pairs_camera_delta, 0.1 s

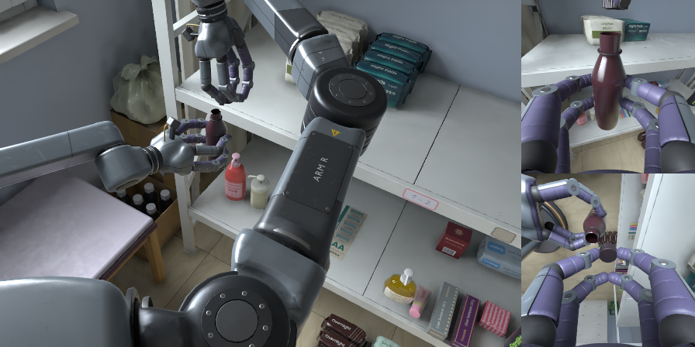R -60 -179 998, 19 76 62, 49 -62 62, 23, tips 22 -21 175, 22 22 175, -22 7 171, -22 -7 171. L -110 -83 1082, 67 -29 68, 70 54 -47, 41, tips 22 30 175, 22 -30 175, -22 -31 175, -22 30 175. Camera 1299, 5 -68 -73

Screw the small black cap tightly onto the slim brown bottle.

R: position x=-3 y=+3 z=+2 rotation rx=+0.9 ry=-12.2 rz=-13.0 grip=-15 thumb thumb_x=+0 thumb_y=+16 thumb_z=-6 index index_x=+0 index_y=-24 index_z=-9 middle middle_x=+0 middle_y=-9 middle_z=-4 ring ring_x=+0 ring_y=+9 ring_z=-4 | L: position x=+0 y=+0 z=+0 grip=-14 thumb thumb_x=+0 thumb_y=-20 thumb_z=-7 index index_x=+0 index_y=+29 index_z=-11 middle middle_x=+0 middle_y=+31 middle_z=-11 ring ring_x=+0 ring_y=-32 ring_z=-12
